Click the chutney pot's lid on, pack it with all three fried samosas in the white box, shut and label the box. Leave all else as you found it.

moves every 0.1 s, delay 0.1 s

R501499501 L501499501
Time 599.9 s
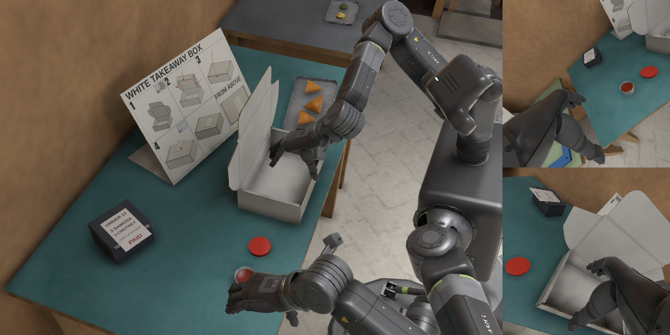C546 R525724467500600500411500545096t515488623i521606624m504606625r487607622l472604602e583655525 L504713364500600500589500455096t515512623i521394624m504394625r487393622l472396602e586681307

R501496501 L501496501e503496499
R502489500e499499502 L502489500e503488499
R502480500500500501500e499496503 L502480500500500501500e503478498
R502473500e501491503 L502472500e502473497
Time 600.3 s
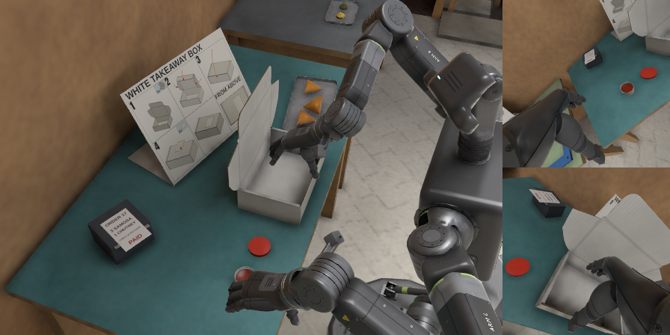C546 R525721467500600500411500545096t515488623i521606624m504606625r487607622l472604602e583655525 L504710364500600500589500455096t515512623i521394624m504394625r487393622l472396602e586679307

R501470501e503486501 L502469501e500472497
R501473500e502486499 L501473501e499475497
R500477501e502486499 L500477501e499477497
R500480501e502486498 L499480501e499478497
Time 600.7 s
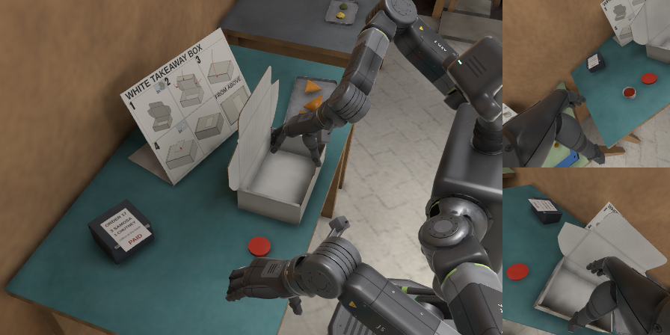C546 R525711467499600500411499545096t515488623i521606624m504606625r487607622l472604602e584650526 L504699364499600500589501455096t515512623i521394624m504394625r487393622l472396602e586668306

R500481501e502485498 L500480501e499478497
R500480502e502485498 L500479502e498477497
R500479502e502485499 L500478501e498476498
R500482502e500487499 L500481502e498476498
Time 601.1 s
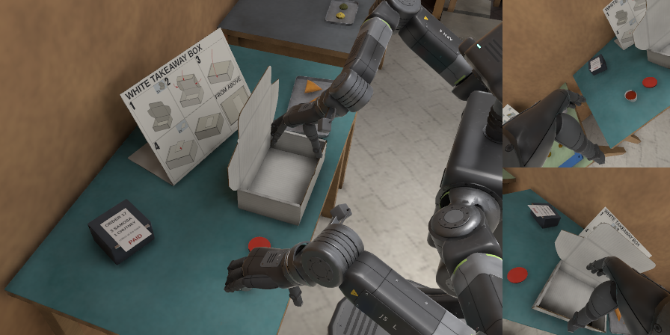C546 R525702467499600500411499545096t515488623i521606624m504606625r487607622l472604602e586643526 L504690364499600500589501455096t515512623i521394624m504394625r487393622l472396602e585657304

R500489501e498493499 L499488502e499479499
R499496501e498499500 L499495502500500499500e499487500
R500501501500500499500
L500499501
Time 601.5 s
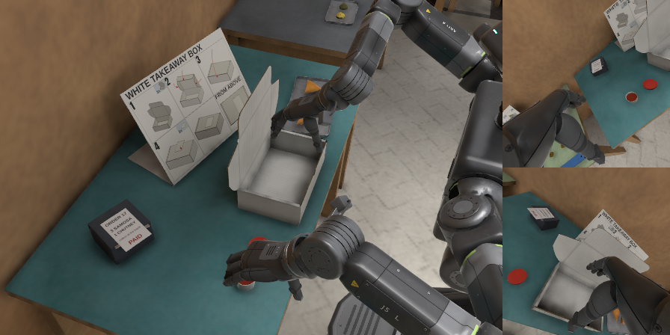C546 R525700467500600500411500545096t515488623i521606624m504606625r487607622l472604602e585642526 L504688364501600500589500455096t515512623i521394624m504394625r487393622l472396602e585651304

hold
hold
hold
R501499501499500500500
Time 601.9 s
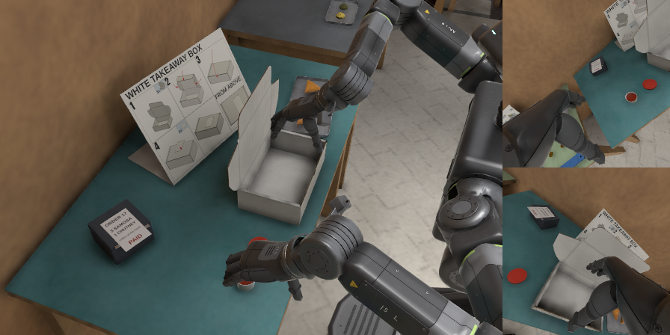C546 R525699467500600500411500545096t515488623i521606624m504606625r487607622l472604602e585642526 L504688364500600500589500455096t515512623i521394624m504394625r487393622l472396602e585652304

R501500500496501499500
R503503498493503498500e502500503
R505504495489505497500e503498503
R508505493485507496500e505498505
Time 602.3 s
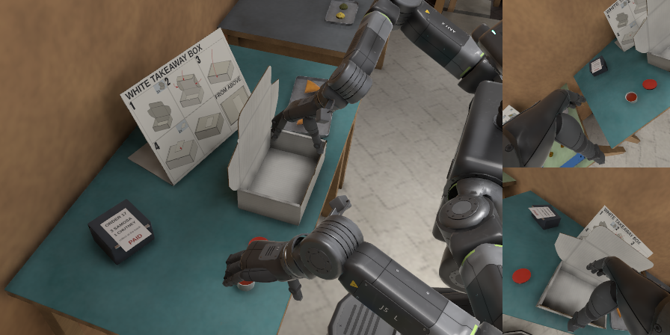C546 R526700466502600494412505547096t515488623i521606624m504606625r487607622l472604602e586642527 L504688364500600500589500455096t515512623i521394624m504394625r487393622l472396602e585652304

R510505490480510495500e507498508
R511505488476513493500e509499511
R511502486472516491500e510498511
R512499483468519490500e512500514
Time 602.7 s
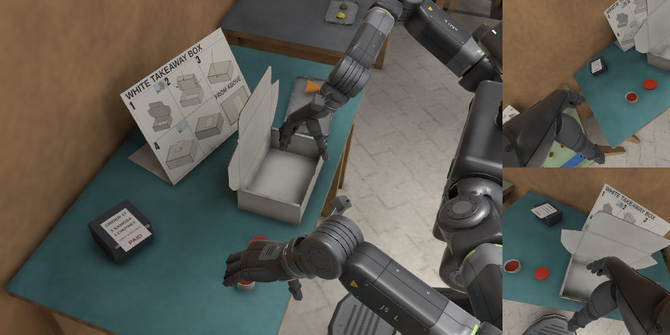C546 R530702459507592461423530556096t515488623i521606624m504606625r487607622l472604602e589641531 L504688364500600500589500455096t515512623i521394624m504394625r487393622l472396602e585651304

R511493482465522488500e514499515
R509487482462526486500e515500516
R505480484459530484500e517499516
R500473486455534482500e519501518
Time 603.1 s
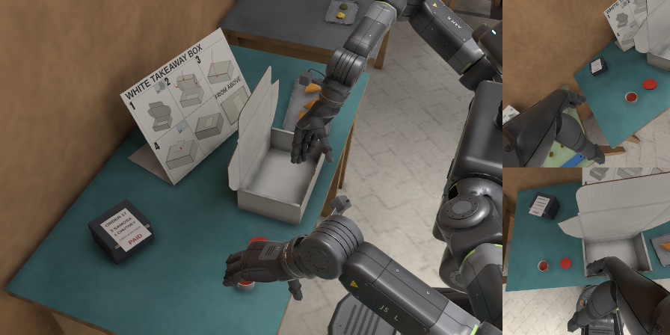C546 R533697450499560420452570553096t515488623i521606624m504606625r487607622l472604602e595641537 L504688364500600500589500455096t515512623i521394624m504394625r487393622l472396602e585651304

R494466492453538479500e520503519
R487460500451540477500e521502518
R480456511448543474500e523502518
R474455524446545473500e526502519
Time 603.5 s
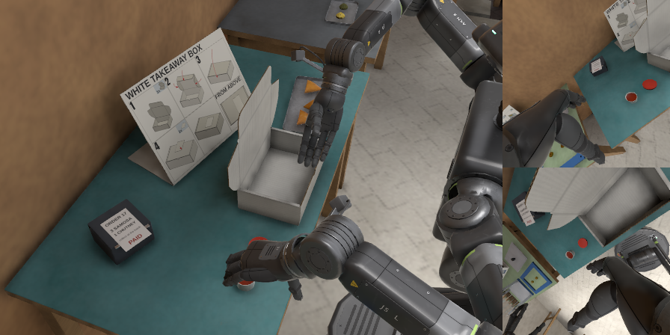C546 R527680448460506409497600508096t515488623i521606624m504606625r487607622l472604602e604641544 L504688364500600500589500455096t515512623i521394624m504394625r487393622l472396602e585652304

R470457538445546471500e526505519
R469461552443546471500e527505518
R469469565441546471500
R472478578440547471500
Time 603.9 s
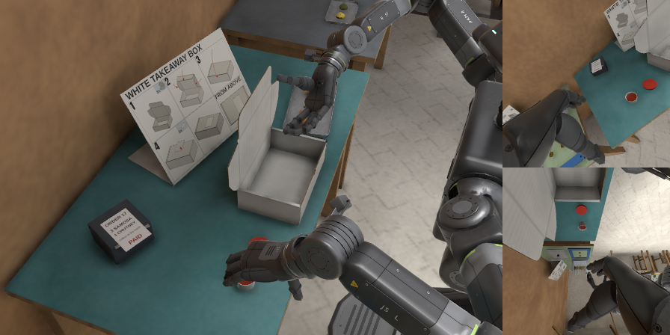C546 R513664469411479461513571431096t515488623i521606624m504606625r487607622l472604602e614643551 L504688364500600500589500455096t515512623i521394624m504394625r487393622l472396602e585651304

R478490587439547472500
R487502592440546474500
R497514594440546476500
R507524593441546479500
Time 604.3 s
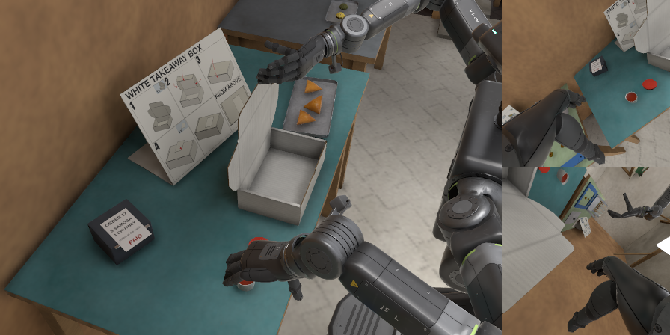C546 R507665507405512530470499405096t515488623i521606624m504606625r487607622l472604602e625646556 L504688364500600500589500455096t515512623i521394624m504394625r487393622l472396602e585652304

R517533587443546481500e527509510
R527540579446546483500e525506507
R535542569450545485500e524506506
R541544558455543486500e523508506
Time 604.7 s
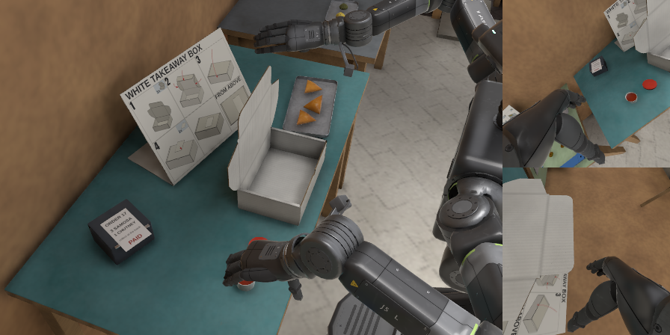C546 R517681539441564550419457460096t515488623i521606624m504606625r487607622l472604602e635650559 L504688364500600500589500455096t515512623i521394624m504394625r487393622l472396602e585652304

R545544548459541487500e521506504
R546542537464538488500e518507503
R546539528468536489500e518507503
R543533520473533490500e515505502
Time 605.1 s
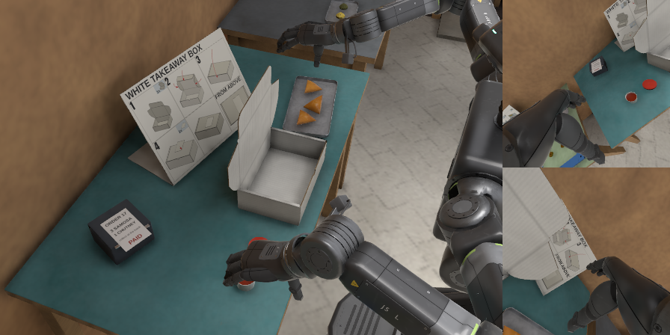C546 R534697553473590533409465521096t515488623i521606624m504606625r487607622l472604602e642652561 L504688364500600500589500455096t515512623i521394624m504394625r487393622l472396602e585652304

R540529514477529490500
R535523509481525491500
R530519505485520492500
R524514503489516494500
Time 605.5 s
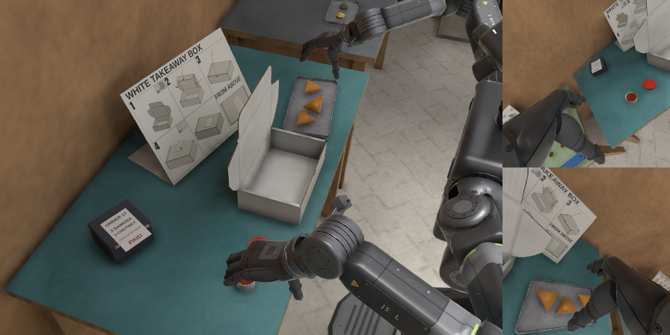C546 R552710557495600508424491565096t515488623i521606624m504606625r487607622l472604602e649655562 L504688364500600500589500455096t515512623i521394624m504394625r487393622l472396602e585652304

R517510501492511495500
R510506501495507497500
hold
hold
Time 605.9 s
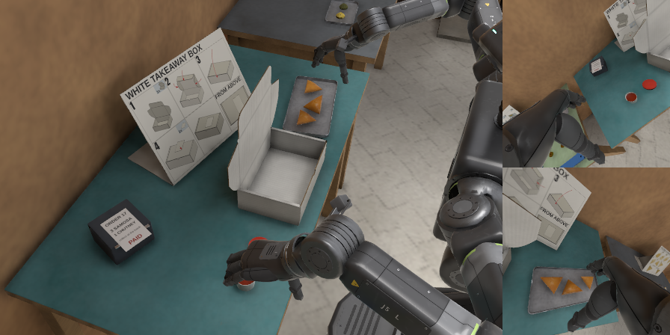C546 R558713557500600500432500573096t515488623i521606624m504606625r487607622l472604602e651657562 L504688364500600500589500455096t515512623i521394624m504394625r487393622l472396602e585652304

hold
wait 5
Ri501500500r500495501
Rm501500500r500472499l501485506
Ri502500500m502500500r501440477l505454502
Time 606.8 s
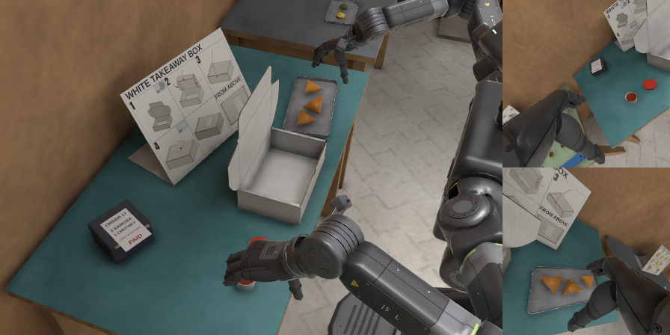C546 R557713557500600500432500573096t515488623i522606624m504606625r487603622l472604602e650656562 L504688364500600500589500455096t515512623i521394624m504394625r487393622l472396602e585652304

Rr502442452l507437477
Rr505467448l506454454
Rr503493469l504482458
Rr500499492
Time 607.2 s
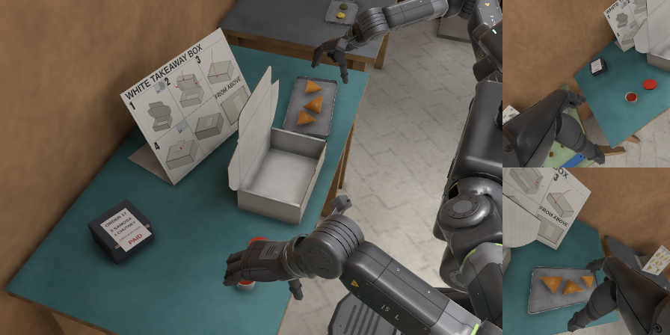C546 R557713557500600500432500573096t515488623i523606624m506606625r490540569l478538566e650656562 L504688364500600500589500455096t515512623i521394624m504394625r487393622l472396602e585652304

Rr500500498l501500496
Rr499500498l501501498
Rl500501498 Li501500500r500505501
Rl500500499 Lm501500500r500528499l501515506
Rl500500499 Li502500500m502500500r501560478l505546502
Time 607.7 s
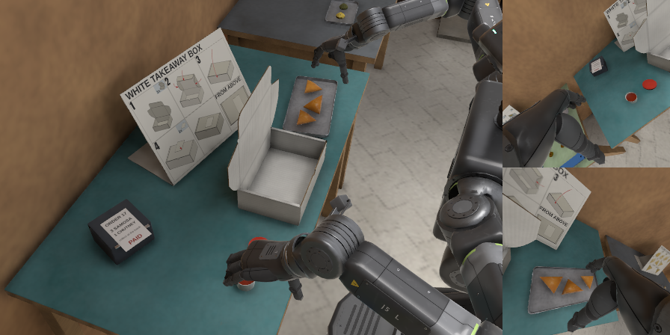C546 R557713557500600500432500573096t515488623i523606624m506606625r490540567l479539560e650656562 L504688364500600500589500455096t515512623i522395624m504394625r487403623l472399604e585652304

Lr502558452l507563477
Lr504533448l506546454
Lr502507467l503517460
Ll501500479
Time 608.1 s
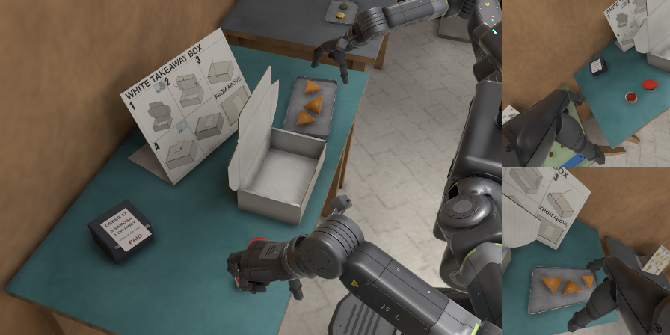C546 R557713557500600500432500573096t515488623i523606624m506606625r490540567l479539560e650656562 L504688364500600500589500455096t515512623i523394624m506394625r490460569l478462567e585652304

Lr500500498
Lr500500499l501500497
L498503502l500500498
L496510504500499499500e493506499
